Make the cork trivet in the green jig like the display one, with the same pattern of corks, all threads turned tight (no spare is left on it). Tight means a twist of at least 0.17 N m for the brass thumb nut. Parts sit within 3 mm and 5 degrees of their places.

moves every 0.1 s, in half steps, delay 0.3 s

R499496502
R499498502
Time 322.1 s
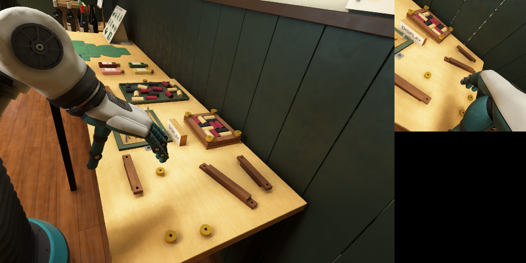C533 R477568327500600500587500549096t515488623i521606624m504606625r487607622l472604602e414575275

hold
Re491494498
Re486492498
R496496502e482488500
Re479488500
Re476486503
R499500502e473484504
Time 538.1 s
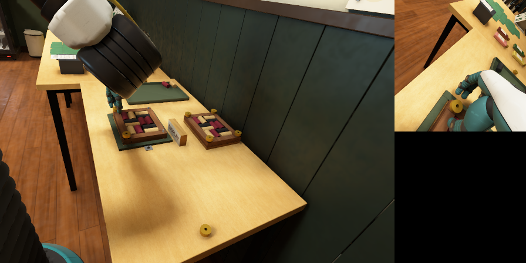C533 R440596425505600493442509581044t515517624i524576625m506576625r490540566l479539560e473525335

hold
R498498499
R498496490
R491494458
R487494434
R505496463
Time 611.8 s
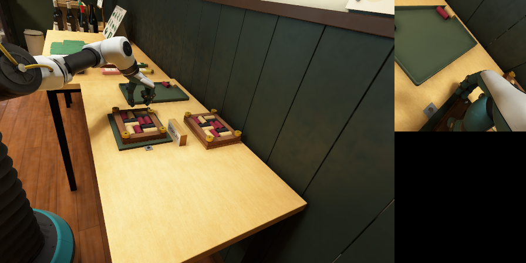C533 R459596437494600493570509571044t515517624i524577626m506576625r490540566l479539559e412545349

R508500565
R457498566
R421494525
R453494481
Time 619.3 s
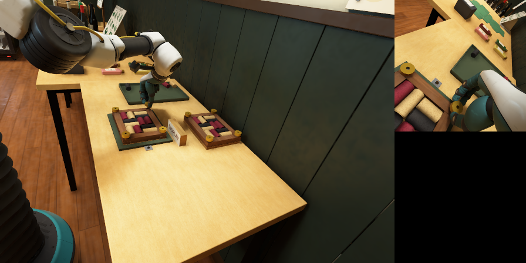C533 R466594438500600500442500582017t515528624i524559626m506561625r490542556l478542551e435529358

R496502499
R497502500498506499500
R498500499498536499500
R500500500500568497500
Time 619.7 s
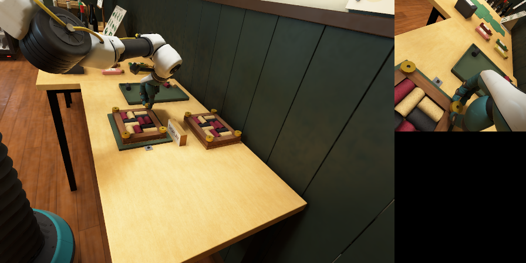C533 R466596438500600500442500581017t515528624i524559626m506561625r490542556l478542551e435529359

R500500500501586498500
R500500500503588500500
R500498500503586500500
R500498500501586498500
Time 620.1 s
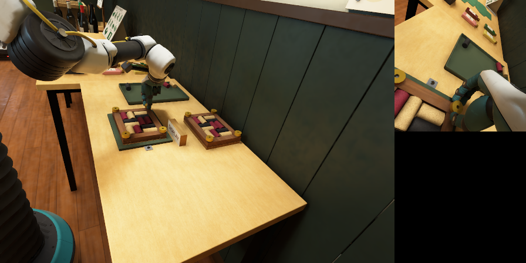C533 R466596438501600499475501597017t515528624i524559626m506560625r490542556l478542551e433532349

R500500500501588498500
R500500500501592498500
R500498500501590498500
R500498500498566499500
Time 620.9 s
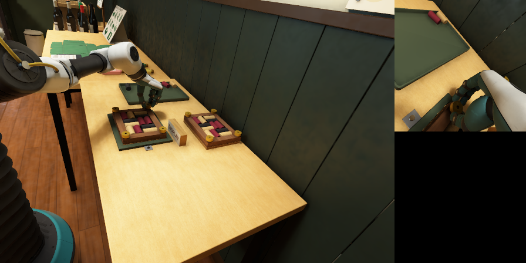C533 R466596438500600500570500571017t514528624i524559626m506561625r490542556l478542551e416544348

hold
Rt501507498i499495498m500498499
Rt500501500i500499500m500499500
Rt500498500i500502500m500502500
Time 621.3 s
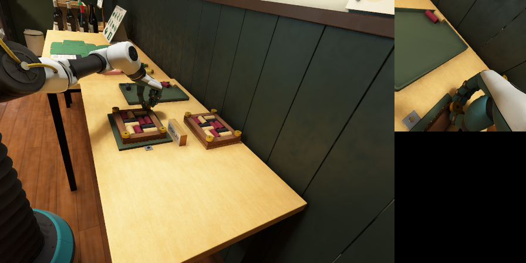C533 R466596438501600501570499571017t515528624i524559626m506560625r490543556l478542551e416544347

Rt500496500i500504500m500504500
Rt500491500i499513499m500511500r500499502l500499501
R499498502t500487500i499519499m500515500r500497503l500498504
Rt500494500i500513499m500511500r500498506l501497504
Ri500505500r500499504l501499505
Rr500500503
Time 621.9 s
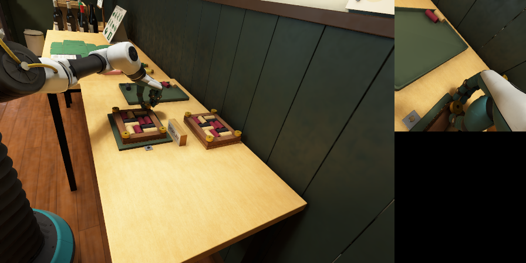C533 R466596438501600500570499571032t515521624i524568626m506568625r490542557l478541551e415544347

Ri500499500r500500502l500500503
R502496501496500505500r500500502
R506496505489500509500r500500502l500500502
R489492507488500511500r500500502
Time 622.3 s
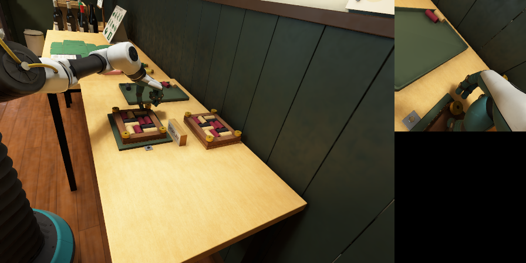C533 R467596439501600500570499571045t515517624i523577626m506576625r490540562l479540557e415544347

R442492501491500508500r500500502
R431492489
R478494474
R530496458
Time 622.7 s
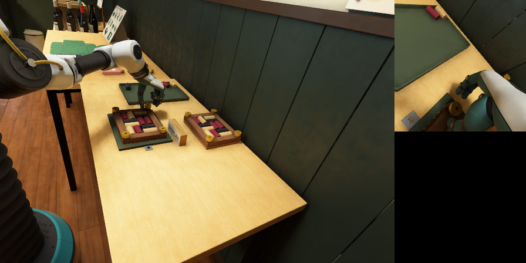C533 R465596439495600495570507571045t515517624i523577625m506576625r490540565l478539559e415544351

R553498440m499494499
R546502460m498489498
R530506520i498492500
R491502563i499491500m500499500
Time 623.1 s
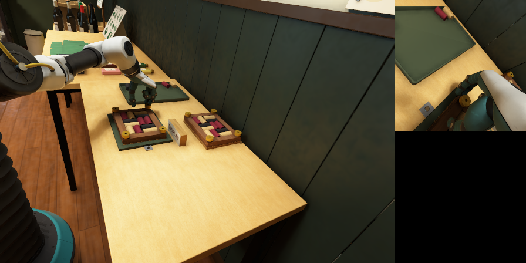C533 R462595435495600494569508572050t515517624i525579626m507584626r490540566l478540559e418542343

R436494551i500498500m500502501
R427494506
R478494474m500501500
R533496455i500501500
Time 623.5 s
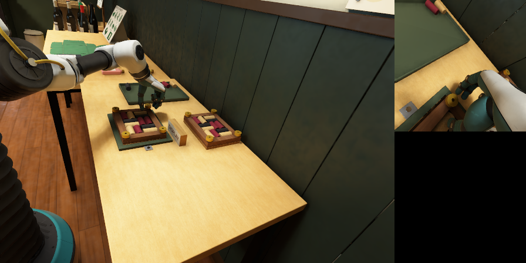C533 R466596438494600494570509571043t515517624i524575626m506575625r490540566l478540559e415544351

R554498438m499495499
R548502459m497490498
R530504520m499492498
R491500563i498491499m500499500
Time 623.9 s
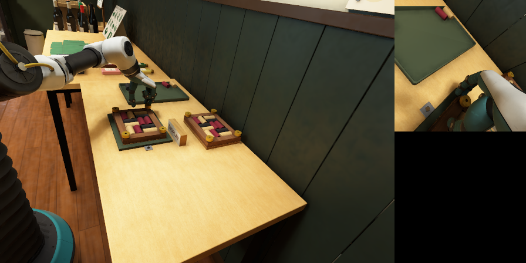C533 R462595435495600494569508572049t515517624i525578626m508584626r490540566l478540559e418542344

R436494551i500498500
R428494505m500502501
R479496472i500501500
R534496453
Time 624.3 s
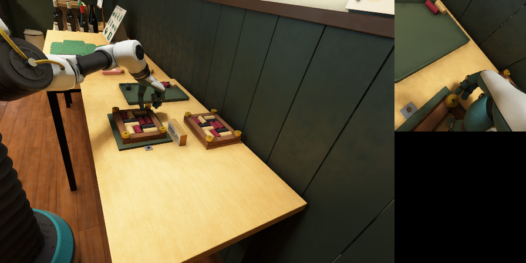C533 R467596437494600494570509571043t515517624i524576625m506574624r490540566l478540559e418543350

R556498437m499496499
R547502453m498490498
R534504503
R514502546i499492500m500499500
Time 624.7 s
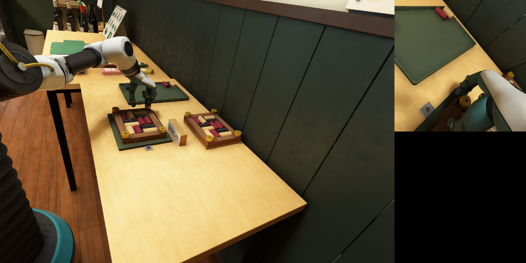C533 R461595436495600494569508572048t515517624i524576625m508585626r490540566l478540559e415544346

R492496550i500498500
R481498526
R487498510i500501500m500501500
hold
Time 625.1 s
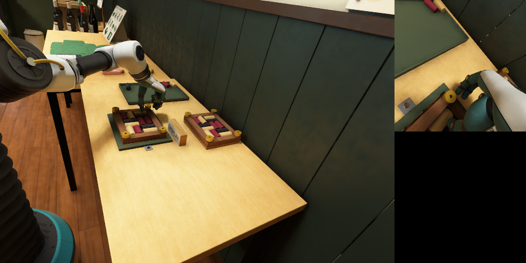C533 R468596436494600494570509571044t515517624i523576625m506575625r490540566l478540559e419542350

hold
hold
R497496497
R488496498
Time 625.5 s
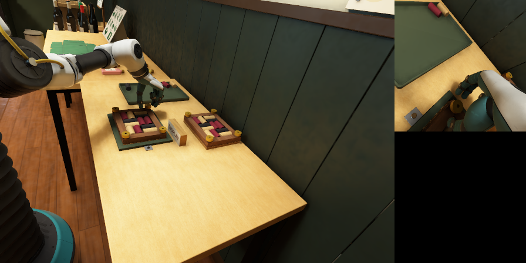C533 R466596438494600493570509571044t515517624i523576625m506576625r490540566l478540559e417543351

R457494501
R433492502
R465494486
R515498466
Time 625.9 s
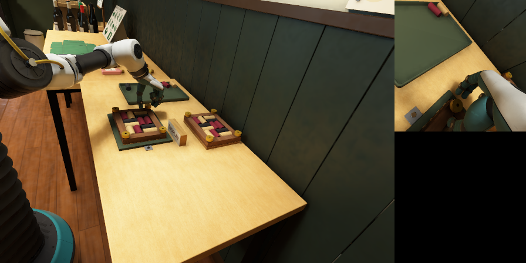C533 R466596438494600493570509571044t515517624i523576625m506576625r490540566l478540559e417543350

R551498446500502500500m499495500
R553500443m498490499
R538504492m498488499
R512504552i498490499m500497499
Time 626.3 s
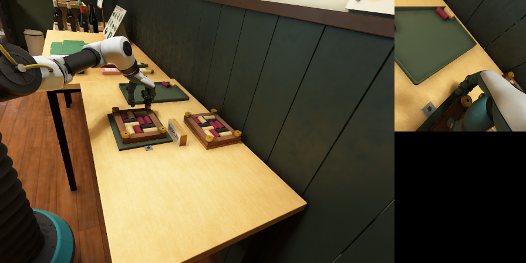C533 R461595436495600494569508572049t515517624i524576625m508585626r490540566l478540559e417543344

R459496562500500500500m500501500
R421492525i500499500m500503500
R453494484i500501500
R515496460m500499500
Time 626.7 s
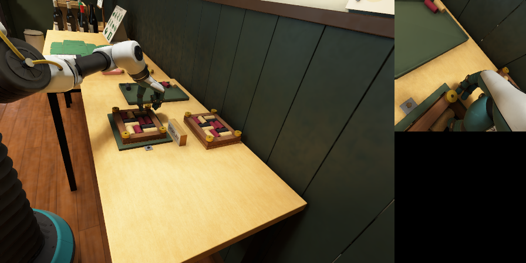C533 R467596437494600495570508571043t515517624i523576625m506574625r490540566l478540559e416543351

R552498444i500501500
R556500440m498493499
R539504491m498489498
R512504552i498490500m500497499
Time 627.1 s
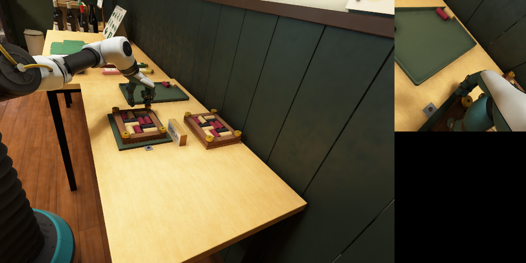C533 R461595436494600495570508571049t515517624i523576625m509585626r490540566l478540559e417543344

R459496562
R421492525i500499500m500501500
R454494483
R515496460i500501500m500499500
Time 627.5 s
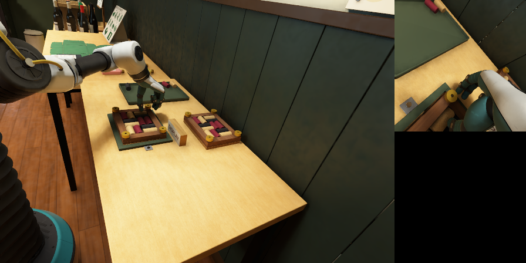C533 R467596437494600495570508571044t515517624i524576625m506575625r490540566l478540559e416543351

R552498444
R556502440m498493499
R538504492m498489499
R512504552i498490500m499497500
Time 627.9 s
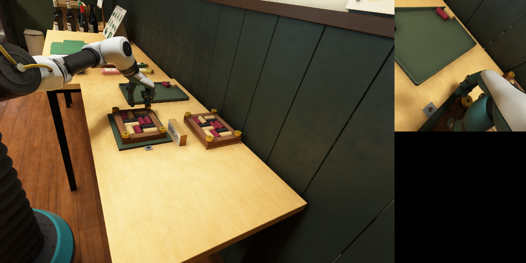C533 R461595436494600495569508572049t515517624i524576625m509585626r490540566l478540559e417543344

R459494562
R423492524i500499500m500501500
R454494483
R515498460i500501500
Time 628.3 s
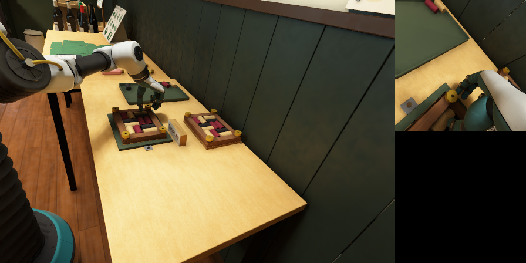C533 R467596437494600495570508571044t515517624i524576625m506575625r490540566l478540559e416543351

R552498444
R556500440m498493499
R538504492m498489498
R512504552i497489499m499497499
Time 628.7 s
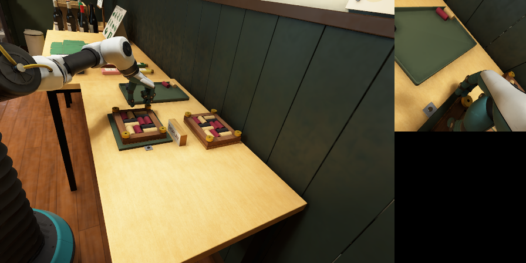C533 R461595436494600495569507572049t515517624i524576625m509585626r490540566l478540559e417543344

R459496562m499500500
R423494527i500499500m500501501
R454494483
R515496460
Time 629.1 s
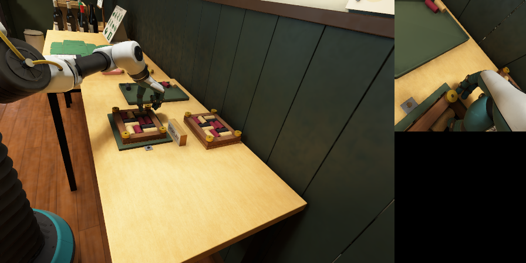C533 R467596437494600495570508571043t515517624i523576625m506575625r490540566l478540559e416543351

R552498444i500501500m500498499
R556502440m498493498
R539504491m498488498
R513504550i498490500m499496500
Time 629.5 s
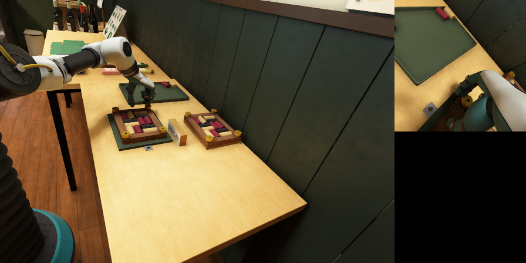C533 R461595436494600495569508572049t515517624i524576625m509585627r490540566l478540559e417543344

R459494562m499500500
R421492522i500499500m500502500
R452494483
R513496459
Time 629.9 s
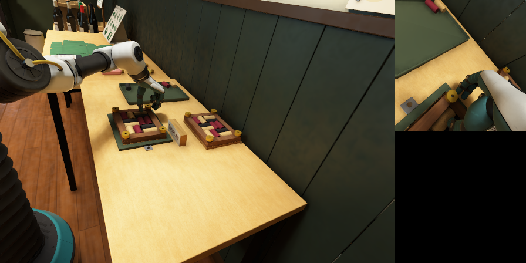C533 R467596435494600495570508571044t515517624i524577625m506574625r490540566l478540559e419542348

R552498444
R557500438m498492499
R542504491m497487499
R514504548i497489500
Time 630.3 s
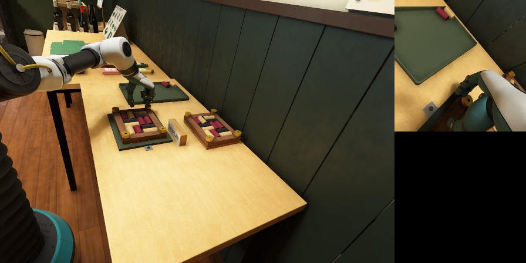C533 R459595437494600495570508571047t515517624i524576625m509583626r490540566l478540559e414545347

R457496561i499495500m499500500
R417492521i500499500m500502500
R450494482m501502500
R512498458i500501500
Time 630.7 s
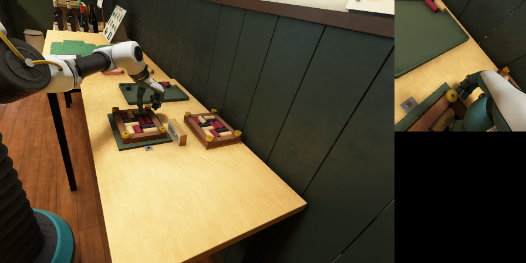C533 R467596437494600495570508571043t515517624i524576626m506574625r490540566l478540559e416544350

R552498442m500495499
R560500438
R545506490m496484498
R517508548i496488500
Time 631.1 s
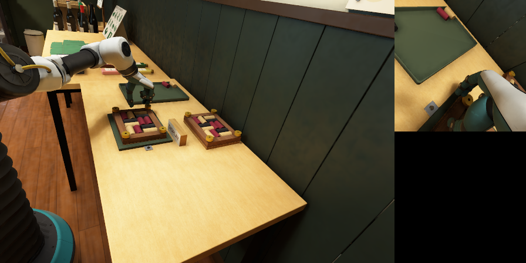C533 R459595436494600495569507572049t515517624i524576626m511586627r490540566l478540559e417543344

R458496559i499492499m499500500
R416492519i500498499m500502500
R447494476i501501500
R510498457
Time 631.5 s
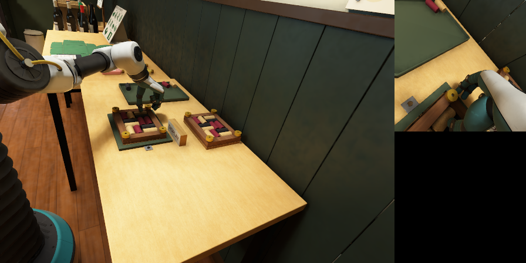C533 R467597434494600495570508571044t515517624i523577626m506574625r490540566l478540559e419542347

R552498442
R560502435m497492499
R559508474m493485499
R547512521m496480498
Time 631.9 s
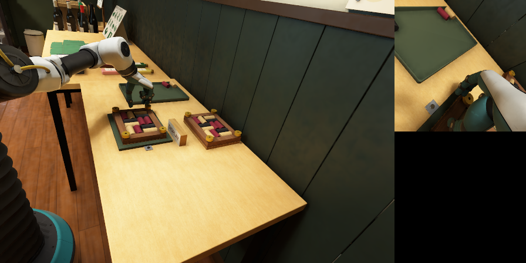C533 R458595436493600496569507572048t515517624i524576625m512583626r490540566l478540559e416543343

R515504544i494488499m498493499
R488496537i498496500m499502500
R482494516i499499500m500505501
Ri500501500
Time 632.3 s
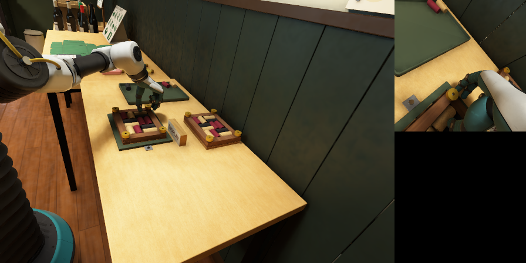C533 R468597433494600494569509572044t515517624i525579626m507574625r490540566l478540559e420541345

hold
hold
hold
R500498500
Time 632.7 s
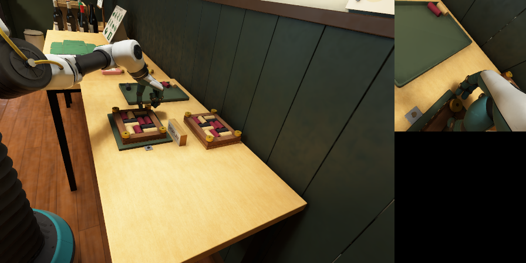C533 R466596438494600494570508571044t515517624i523576625m506576626r490540566l478540559e417543350

R492498501
R454496498
R424494491
R456494478
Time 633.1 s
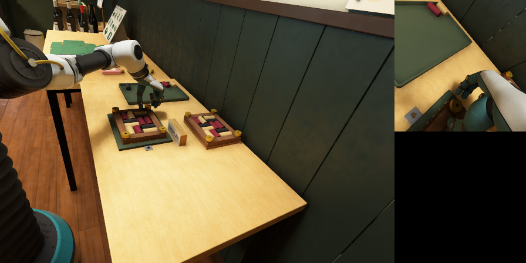C533 R466597438494600494570508571044t515517624i523576625m506576626r490540566l478540559e417543350

R509498461m500493498
R548498443497500500500m499490498
R556500437m497487497
R553506477m493481497
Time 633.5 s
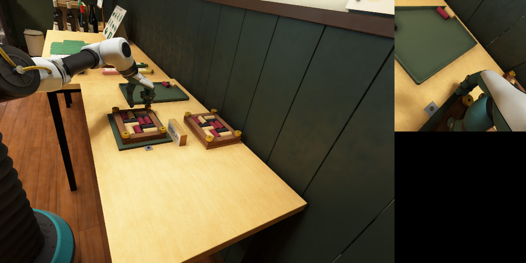C533 R457596436494600495570508571049t515517624i523576625m508585627r490540566l478540559e414545345

R550514521m496477496
R521508544i494489500m499493499
R489496538i499497500m500503501
R479494516m501506502
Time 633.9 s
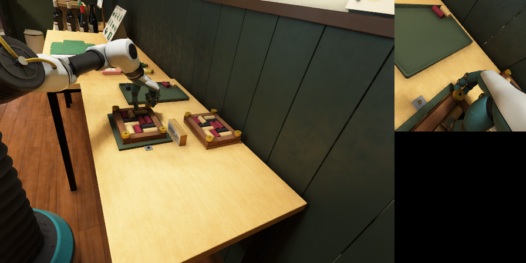C533 R467596432494600494569509572046t515517624i526582625m506574624r490540566l478540559e420541345

hold
hold
Rm500501500
hold
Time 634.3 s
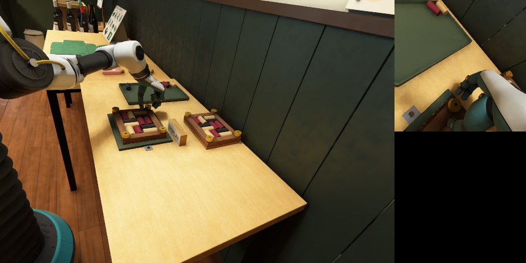C533 R467597437494600494570509571043t515517624i523576625m506574624r490540566l478540559e417543350

hold
R496478499500498500500
R491462498500490500500
R475460489500466500500
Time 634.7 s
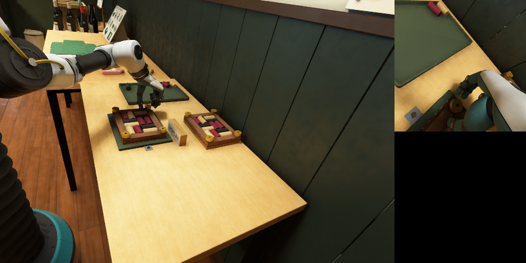C533 R466597438494600494570509571044t515517624i523576625m506576625r490540566l478540559e417543351

R460474479500440500500
R447486473500424500500
R444492471500418500500
R442496472500418500500
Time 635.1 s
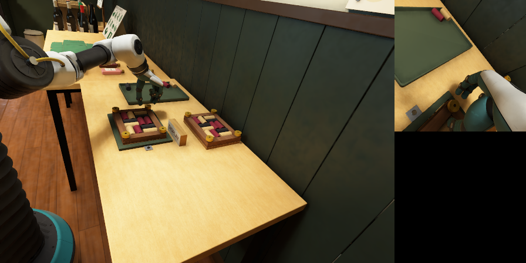C533 R463591436495600493559509580044t515517624i523576625m506576625r490540566l478540559e421541344

R442498472502418501500
R441498474500418503500
R444498474500418503500
R445504475499420502500
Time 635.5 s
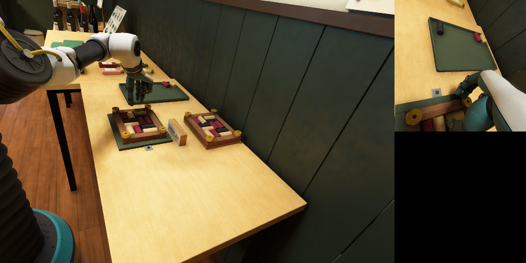C533 R453590431500600491509509599044t515517624i523576625m506576625r490540566l478540559e428535334

R451510477500428500500
R466524485502452501500
R482534493500476503500
R493528496499492502500
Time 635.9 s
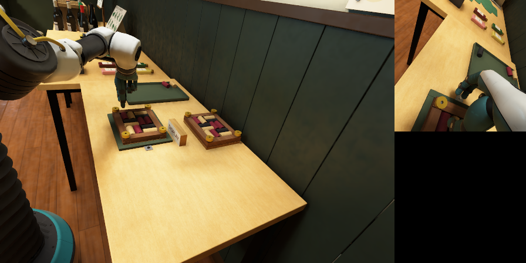C533 R444591426504600492462509592044t515517624i523576625m506576625r490540566l478540559e431532333

R497510500
hold
hold
hold
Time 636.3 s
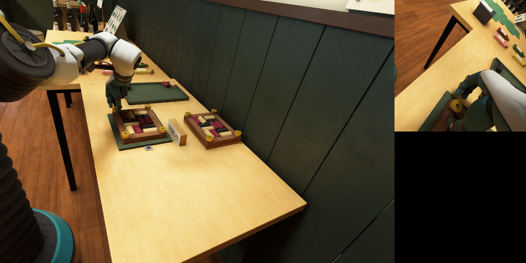C533 R440597424505600493442509581044t515517624i523576625m506576625r490540566l478540559e429534335

hold
hold
R499498504
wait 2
R498496499
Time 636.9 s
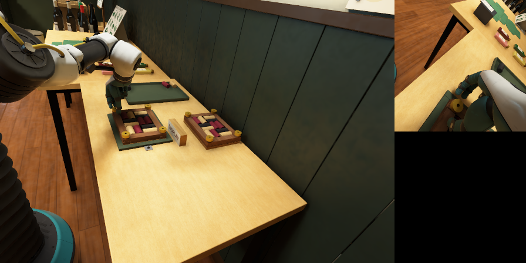C533 R440597424505600493442509581044t515517624i523576625m506576625r490540566l478540559e429535335

hold
hold
hold
R496496492
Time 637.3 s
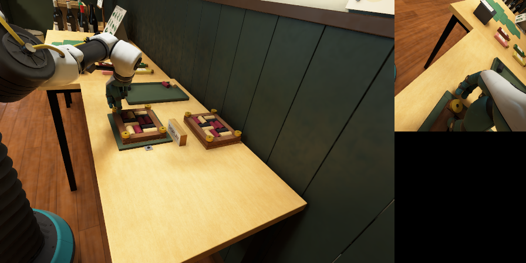C533 R440597424505600493442509581044t515517624i523576625m506576625r490540566l478540559e429535335

R491494458
R487492434
R505494463
R532498511
R557498540m499493499
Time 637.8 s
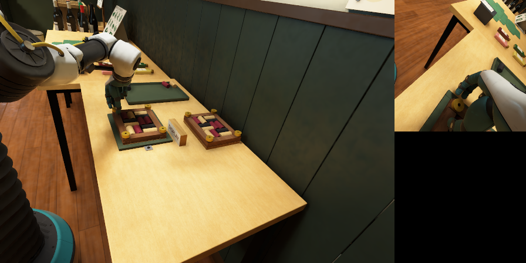C533 R439596419505600493442509581045t515517624i523576625m506578625r490540566l478540559e432529327

R562498544500502497500m497490499
R512502539i499498500m497486498
R453506525i496489499m499494499
R435500472i498491499m500501500
